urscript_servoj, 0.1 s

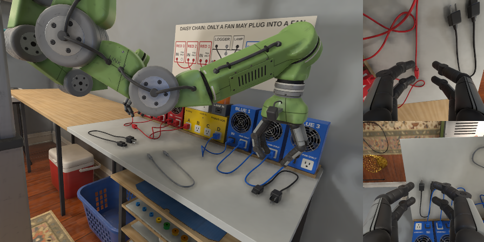R joints 44 -24 73 68 120 152 -16, 370 -456 153, 9 0 -100, 0 100 0, 36, tips 18 -26 146, 18 26 147, -18 26 147, -18 -26 146. L joints 2 -14 52 77 113 151 102, 467 226 101, 2 7 -100, -98 20 0, 34, tips 18 25 147, 18 -25 146, -18 -25 147, -18 25 147. Torso joints 755. Base. Camera -152 -579 344, 74 62 -26, 65 -75 9
servoj([0.7661, -0.4128, 1.2808, 1.1935, 2.0994, 2.6517, -0.2766]) # right
rq_move(183) # right
set_thumb([0.018, -0.026, 0.146]) # right
set_index([0.018, 0.026, 0.147]) # right
set_middle([-0.018, 0.026, 0.147]) # right
set_ring([-0.018, -0.026, 0.146]) # right
servoj([0.0306, -0.2497, 0.9107, 1.3522, 1.9677, 2.6410, 1.7758]) # left
rq_move(186) # left
set_thumb([0.018, 0.025, 0.147]) # left
set_index([0.018, -0.025, 0.146]) # left
set_middle([-0.018, -0.025, 0.147]) # left
set_ring([-0.018, 0.025, 0.147]) # left
set_torso([0.755])
set_base([0.000, 0.000, 0.0000])

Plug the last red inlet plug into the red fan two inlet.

servoj([0.7690, -0.4165, 1.2830, 1.1954, 2.1001, 2.6520, -0.2795]) # right
rq_move(182) # right
set_thumb([0.018, -0.026, 0.147]) # right
servoj([0.0412, -0.2216, 0.8701, 1.3532, 1.9905, 2.6125, 1.7981]) # left
rq_move(194) # left
set_thumb([0.018, 0.023, 0.147]) # left
set_index([0.018, -0.022, 0.145]) # left
set_middle([-0.018, -0.022, 0.146]) # left
set_ring([-0.018, 0.023, 0.146]) # left
set_base([0.000, 0.000, -0.0001])
